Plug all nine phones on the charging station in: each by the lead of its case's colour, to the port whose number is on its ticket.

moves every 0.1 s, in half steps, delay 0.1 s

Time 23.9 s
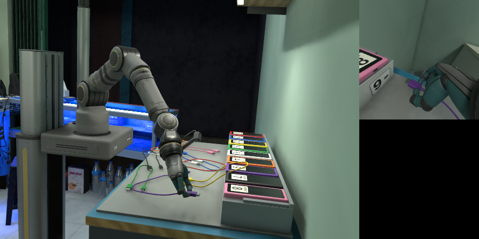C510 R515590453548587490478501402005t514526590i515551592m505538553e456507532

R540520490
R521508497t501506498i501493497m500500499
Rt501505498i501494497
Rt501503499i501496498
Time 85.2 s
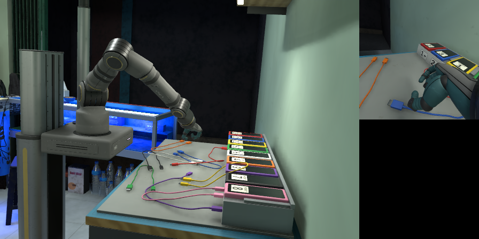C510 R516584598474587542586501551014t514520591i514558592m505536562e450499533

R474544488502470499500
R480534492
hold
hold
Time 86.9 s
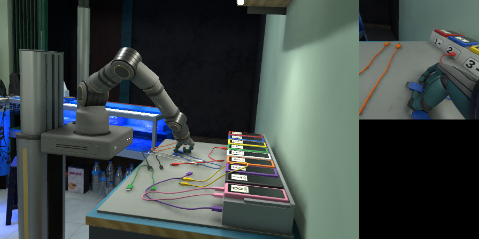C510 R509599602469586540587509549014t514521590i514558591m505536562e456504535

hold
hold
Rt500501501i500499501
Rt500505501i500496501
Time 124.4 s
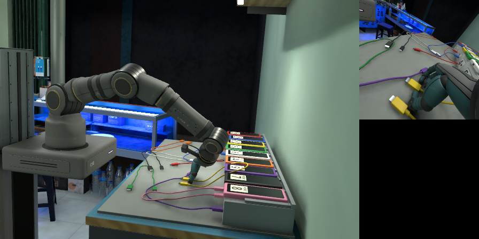C510 R515599516466594503510500600014t514521591i514558592m505537562e465516495

hold
hold
hold
hold
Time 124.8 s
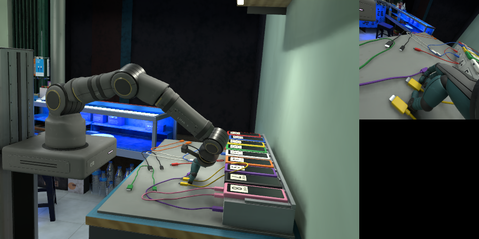C510 R515599516466594503510500600014t514521591i514558592m505537562e465516495

Rt501503500i501496500
R500500500t501504500i501495500
Rt500504500i500495500
Rt500503500i500495500
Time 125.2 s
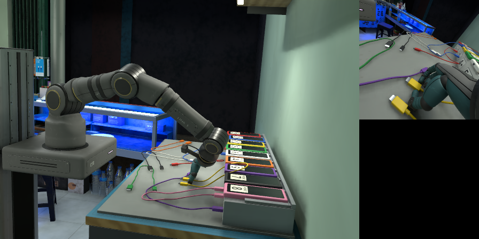C510 R515599516466594503510500600010t515523591i515554592m505537562e465516495

Ri501495500
Rt500502500i501495500
Rt500500499i500499499
Rt500503498i500497497m500500498
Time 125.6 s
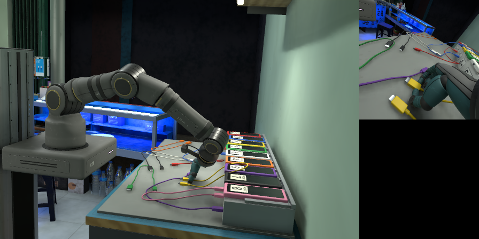C510 R515599516466594503510500600006t515525591i515550592m505537562e465516495

Rt500506497i501494496m500500497
hold
R500494500i501494498m500500497
R500476500t500503499i500496499
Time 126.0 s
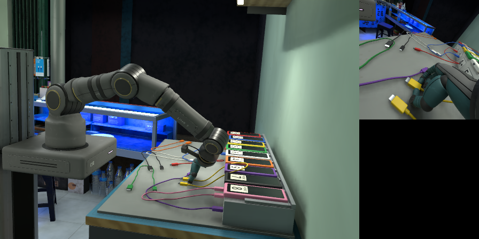C510 R515599516466594503510500600005t515525590i515550591m505537559e465516495

R499460503500506500500m500500497
R499456503500524500500
R497464504500544500500m500500498
R497472504500562500500t501502499m500501498
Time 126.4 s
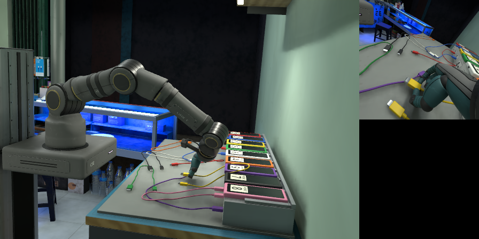C510 R515593516466594506517500598005t514525590i515550592m505537556e462509494

R497478504502570499500
R497480504502576499500
R497480504502576499500t500503499
R497480504500576500500
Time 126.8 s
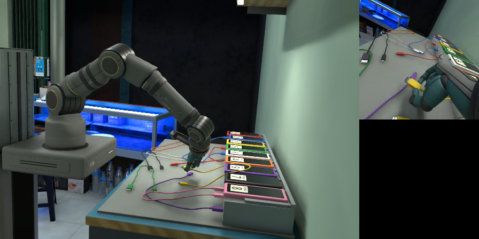C510 R515590518472594520557499582006t515525590i515550592m505538555e452498492

R496480506500576500500i501496498
R497480508500576500500t500504498i501495497m500500499
R497482508500576500500t500505498i501494497
R497482508502576499500t500506498i501493497m500500499
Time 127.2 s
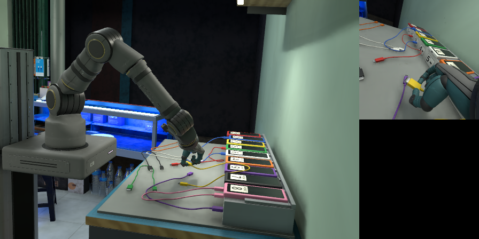C510 R515586519484594530588499547006t515525590i515550592m505538554e443488494

R495484509502572499500t500507497i501493496m500500499
R495488509500562500500t501507497
R493498508499550503500
R493498508499542503500
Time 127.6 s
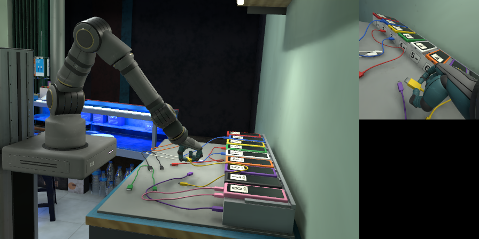C510 R515583521498594534600499507006t515525590i515550592m505538553e435484492

R495494507501544502500t500506498i501494497
R500484509499556498500t500505498
R502482513498568496500t500506498
R502484517498576496500t501507497i502493496
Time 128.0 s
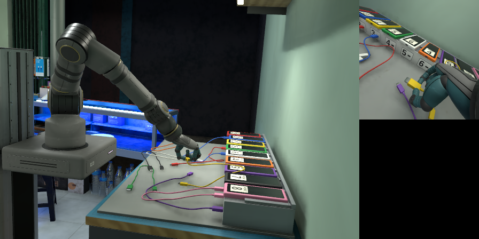C510 R514583523507594533597501477006t515525590i515550592m505538553e430496475

R498488519501578497500e544514512
R496492520499578498500e560508529
R496496520500578500500
R496498520500576500500
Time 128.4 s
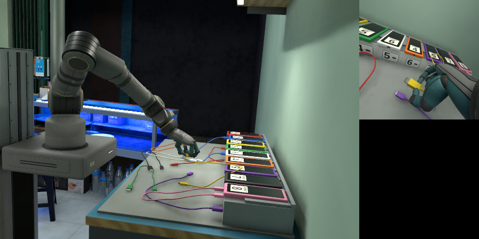C510 R514581526523594526576500435006t515526590i516550592m505538553e439498479

R496498520500576500500
R494498520498576501500e575518559
R496498520498578501500e574526562
R495500522498576501500e570532562
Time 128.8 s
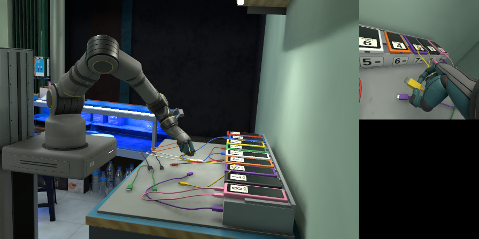C510 R513581529532594513539500408005t515526590i516550592m505538553e452500489

R497502521500574500500
R495502522500570500500
R494506525500560500500
R493512532500540500500
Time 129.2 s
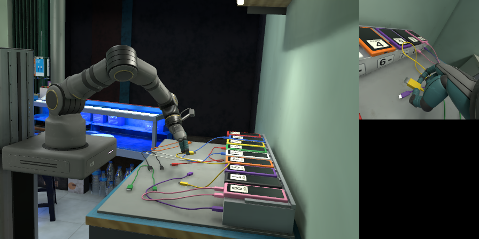C510 R513581533535594498495500400005t515526590i516550592m505538553e462505499

R494514529498522501500t501505498i500494497
R496510520t501503499i499496498
Rt501502499
Ri500497498m500500501
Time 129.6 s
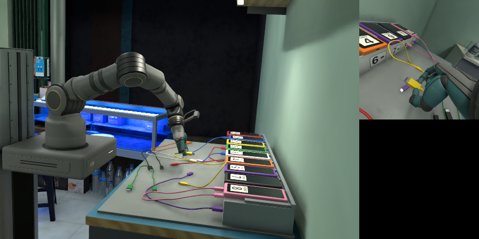C510 R512583538534594492481499402006t515525590i515550592m505538553e465508504

hold
hold
hold
B500502500
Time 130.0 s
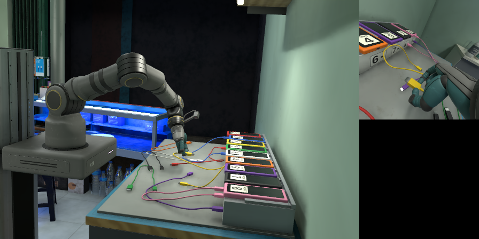C510 R512583538534594492481499402006t516525590i515550591m505538554e465508504

B500508500
B500518500
R501500502 B499529500
B499539500
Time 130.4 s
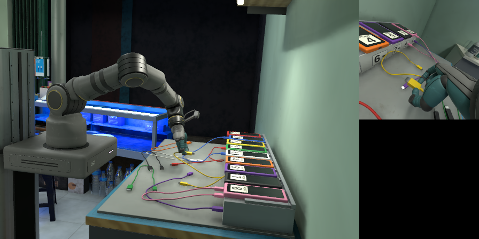C510 R512583542534594493481499402006t516525590i515550591m505538554e466508511

B499548500
B499555500
B499562500
B499567501
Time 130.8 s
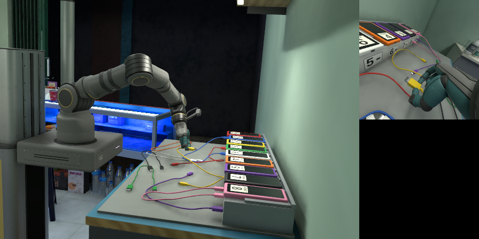C510 R516583562534594493481499402006t516525590i515550591m505538554e470508532

B499570501
B499571500
B499572500
B499571500
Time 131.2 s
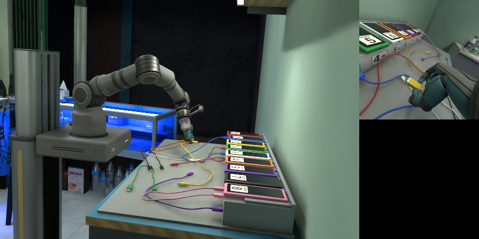C510 R520583591534594493481499402006t516525590i515550591m505538554e475508561

B499567500
B499562500
B499556501
B499549501
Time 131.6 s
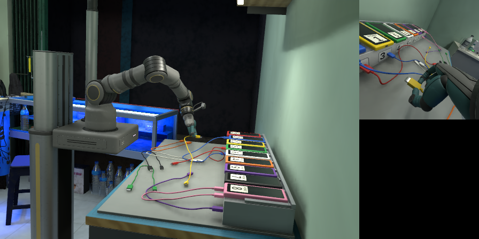C510 R525583618534594492481499402006t516525590i515550591m505538554e479508587

B499541500
B499532500
B500521500
B500510500
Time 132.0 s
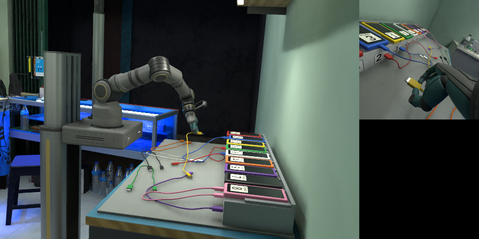C510 R527583634534594492481499402006t516525590i515550591m505538554e481508601

hold
hold
Rt499502499m500500501
hold
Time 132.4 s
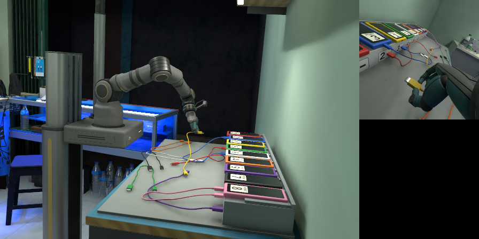C510 R527583635534594493481499402006t516525590i515550591m505538554e481508602

hold
hold
hold
R516508497
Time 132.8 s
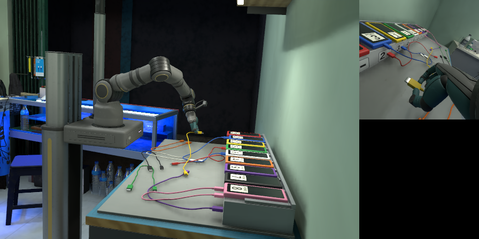C510 R527583635534594493481499402006t515526590i515550591m505538555e481508602

R532518493
R556532491
R570538489
R580540486500502500500
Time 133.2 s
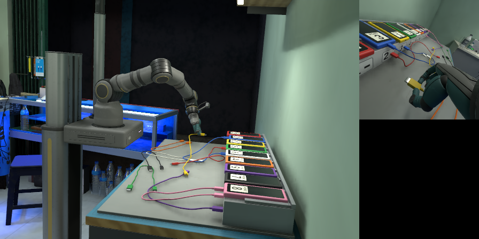C510 R534587635533594493481499402006t515526590i515550591m505538555e484513604

R580536486t500503499i501495498
R569526487t500504499m500500499
R555518489i501494497
R532508493t500505498i501493497m500500498
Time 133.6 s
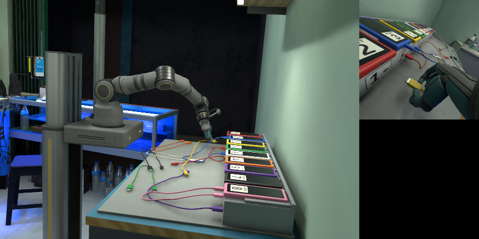C510 R547593633533594492480499402006t515525590i515550592m505538554e487519609

Rt500506497i501493496
Rt500504499i501495498
Rt500502499i500497498
Rm500500501
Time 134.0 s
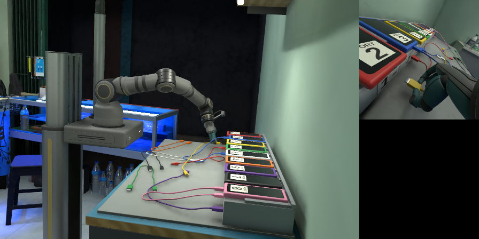C510 R550594632533594492480499402006t515525590i515550592m505538553e487520610

hold
R504500498i501496498
R516498497500498500500
R528498493500496500500
